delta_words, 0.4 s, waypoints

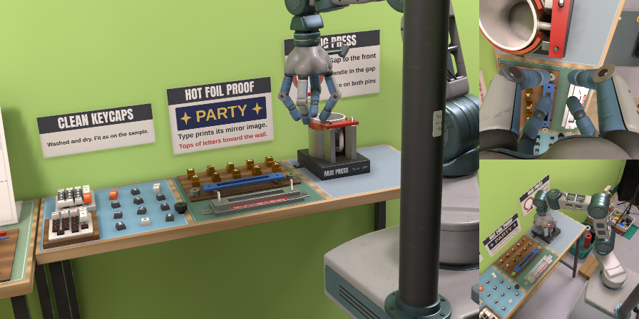R 141 334 1324, 0 100 0, -36 0 -93, 42, tips 0 -31 158, 30 0 158, 0 30 157, -30 0 158. Camera 1351, -2 31 95, 100 7 0

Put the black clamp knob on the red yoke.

R left 143 down 45 near 67 tipnear 1 ccw 15t500500500i500500500m500500500r500500500
